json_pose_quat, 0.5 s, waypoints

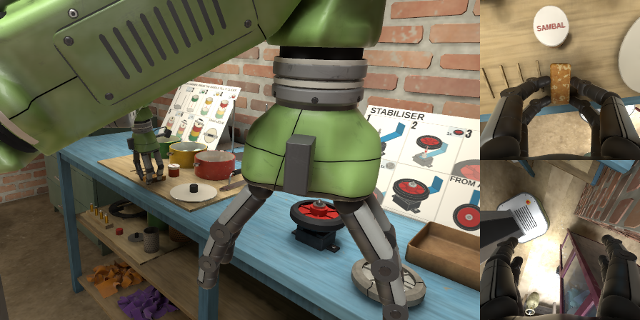R 368 -122 219, 2 4 -100, 93 -38 1, 126, tips 18 -74 147, 18 74 147, -18 74 147, -18 -74 147. L 71 636 25, 11 8 -99, 58 -81 0, 28, tips 18 22 146, 18 -22 146, -18 -22 146, -18 23 146. Base. Camera 305 -356 396, 4 95 -29, 100 -3 4
{"right": {"position": [0.368, -0.122, 0.219], "rotation": [0.010, -0.830, -0.557, -0.022], "gripper": 0.126, "thumb": [0.018, -0.074, 0.147], "index": [0.018, 0.074, 0.147], "middle": [-0.018, 0.074, 0.147], "ring": [-0.018, -0.074, 0.147]}, "left": {"position": [0.071, 0.636, 0.025], "rotation": [0.019, -0.950, -0.306, -0.063], "gripper": 0.028, "thumb": [0.018, 0.022, 0.146], "index": [0.018, -0.022, 0.146], "middle": [-0.018, -0.022, 0.146], "ring": [-0.018, 0.023, 0.146]}, "base": [0.000, 0.000, 0.000]}

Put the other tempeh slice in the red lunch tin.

{"right": {"position": [0.368, -0.121, 0.219], "rotation": [0.011, -0.830, -0.557, -0.021]}, "left": {"position": [0.071, 0.635, 0.056], "rotation": [0.022, -0.949, -0.306, -0.067], "gripper": 0.010, "thumb": [0.018, 0.018, 0.145], "index": [0.018, -0.015, 0.145], "middle": [-0.018, -0.015, 0.144], "ring": [-0.018, 0.016, 0.145]}}
